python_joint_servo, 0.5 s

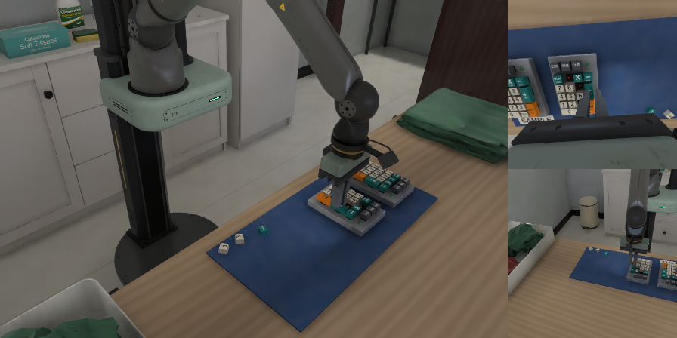R joints 1 50 6 85 -6 46 6, 636 33 57, 0 0 -100, 3 -100 0, 9. Torso joints 521. Base. Camera 978 -572 596, -57 59 -57, 70 71 2
arm.servo_j([0.017, 0.875, 0.108, 1.479, -0.112, 0.797, 0.104])
arm.gripper.move(0.009)
torso.move(0.521)
base.move(0.000, 0.000, 0.000)

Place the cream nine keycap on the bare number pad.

arm.servo_j([0.329, 0.776, 0.217, 1.698, -0.164, 0.642, -0.351])
arm.gripper.move(0.019)
torso.move(0.522)
